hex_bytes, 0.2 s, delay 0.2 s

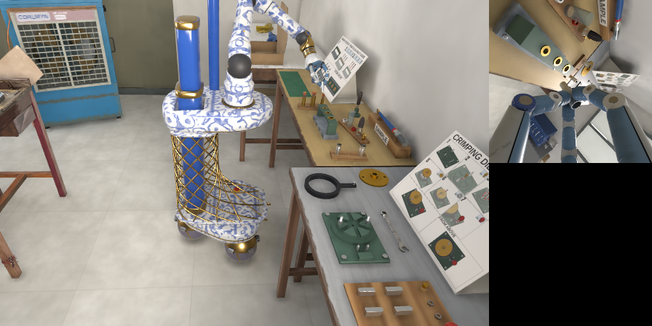R 385 572 1501, 32 63 -71, 23 -78 -59, 8, tips 0 -9 142, 13 3 145, -14 5 145. Base. Camera 1572, 2 57 82, 100 -4 0

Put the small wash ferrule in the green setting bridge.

800800800800800800FFF800800800800800800800800800841803800
